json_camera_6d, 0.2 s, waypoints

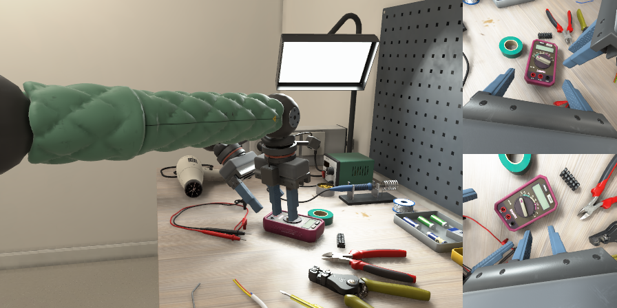R 113 122 830, 11 94 31, 67 16 -73, 33. L 85 106 919, 62 75 -23, -55 20 -81, 97. Camera 391, 0 -97 -25
{"right": {"position": [0.113, 0.122, 0.830], "rotation": [0.735, -0.292, 0.612, 0.668, 0.159, -0.727], "gripper": 0.033}, "left": {"position": [0.085, 0.106, 0.919], "rotation": [0.564, -0.629, -0.535, -0.545, 0.202, -0.813], "gripper": 0.097}}

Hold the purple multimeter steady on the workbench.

{"right": {"position": [0.113, 0.122, 0.830], "rotation": [0.735, -0.291, 0.612, 0.668, 0.159, -0.727], "gripper": 0.033}, "left": {"position": [0.087, 0.108, 0.920], "rotation": [0.564, -0.629, -0.534, -0.546, 0.202, -0.813], "gripper": 0.097}}
